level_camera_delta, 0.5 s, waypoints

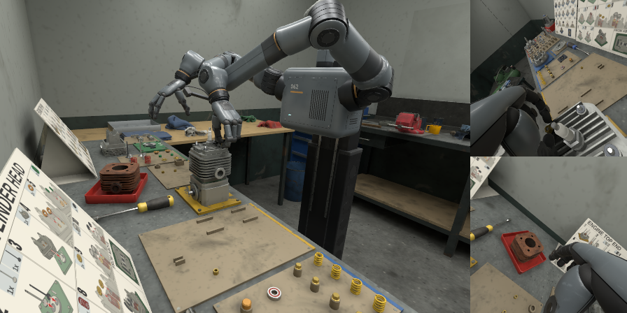R -239 148 991, 2 100 1, -83 3 -56, 96, tips 17 -21 118, 30 113 120, 6 114 121, -19 114 117. L -27 201 754, 0 100 1, -57 -1 82, 6, tips 17 -30 107, 25 -63 109, 6 -43 71, -13 -41 62. Base. Camera 379, 1 29 96, 100 -4 0

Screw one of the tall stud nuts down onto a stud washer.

R501499499t500500500i500500500m500500500r500500500 L501500500500500500494t500496500i499505500m500499504r500501505 B500500499
